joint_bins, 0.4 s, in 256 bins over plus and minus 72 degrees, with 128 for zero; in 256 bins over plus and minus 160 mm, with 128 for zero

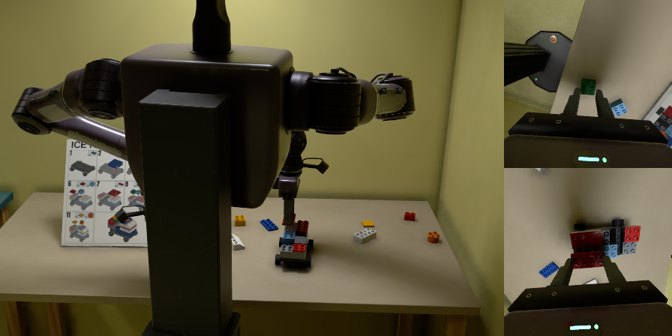R joints 80 24 -102 88 -73 -9 60, 467 -85 109, 0 0 -100, -100 -7 0, 57. L joints 56 59 -104 129 -63 -40 89, 227 195 54, -1 0 -100, 89 46 0, 29. Torso joints 813. Base. Camera -1080 -334 852, 91 21 -36, 22 -97 0

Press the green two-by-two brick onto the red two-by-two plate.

128 128 128 128 129 128 127 102 127 128 128 127 129 128 127 67 128 128 128 128
